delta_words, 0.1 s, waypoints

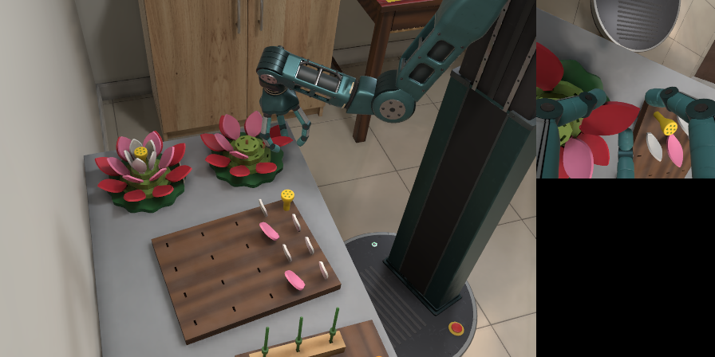R 78 936 992, 23 95 -21, 15 -25 -96, 51, tips 0 -33 153, 29 17 153, -30 18 153. Base. Camera 1057, 2 74 68, 100 -3 0

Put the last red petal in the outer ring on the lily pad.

R right 4 down 9 away 17 tipaway 3 ccw 7 tipright 6 close 3t500502499i500499500m502499500 B500500500
